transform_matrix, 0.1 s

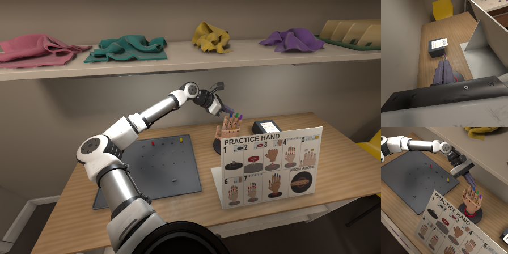R 734 -279 260, -3 -87 -50, -100 3 0, 1. Base. Camera 252 -13 629, 73 -12 -67, -16 -99 0
matrix: -0.012 -0.999 -0.030 0.734 -0.496 0.032 -0.868 -0.279 0.868 0.004 -0.496 0.260; gripper: 0.001
base: 0.000 0.000 0.000

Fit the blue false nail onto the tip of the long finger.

matrix: -0.012 -0.999 -0.030 0.734 -0.519 0.032 -0.854 -0.278 0.855 0.005 -0.519 0.259; gripper: 0.000
